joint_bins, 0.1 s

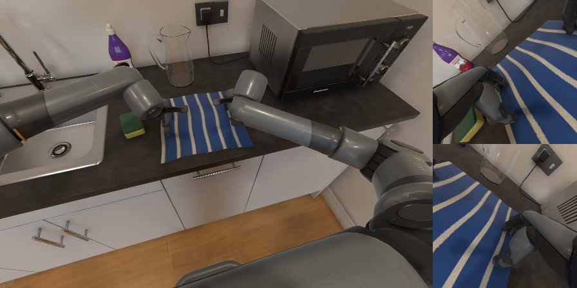R joints 30 53 -42 112 28 -74 61, 603 -212 16, 1 0 -100, 99 -12 1, 61, tips 17 9 124, 27 86 125, 6 86 124, -16 86 121. L joints 73 44 -74 87 -128 61 -119, 615 18 16, 0 0 -100, -99 12 0, 62, tips 17 -8 124, 27 -86 125, 6 -86 124, -16 -86 121. Torso joints 708. Camera 119 -19 515, 58 -16 -80, -27 -96 0

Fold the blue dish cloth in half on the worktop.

128 128 128 128 128 128 128 164 128 129 128 128 127 128 128 126 128 128 127 128 128 128 128 128 128 128 128 163 128 128 128 128 129 128 128 129 128 128 129 128 128
